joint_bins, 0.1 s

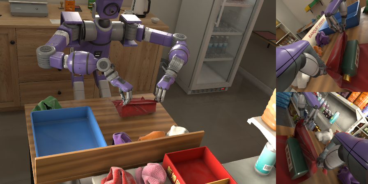R joints 114 38 -83 106 61 -50 31, 572 5 111, 15 14 -98, 70 69 20, 0, tips 14 37 125, 20 49 125, 4 48 126, -12 47 122. L joints 121 62 -92 99 104 -40 -20, 582 184 111, 13 -16 -98, -63 75 -21, 0, tips 14 -39 125, 19 -50 125, 5 -48 126, -12 -46 122. Torso joints 338. Base. Camera 1686 -533 927, -75 40 -52, 38 91 16

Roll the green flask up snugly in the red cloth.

127 130 128 132 125 128 131 0 128 128 128 128 128 128 128 128 128 128 128 128 127 131 128 132 126 130 130 0 128 128 128 128 128 128 128 128 128 128 128 128 128 128 128 128
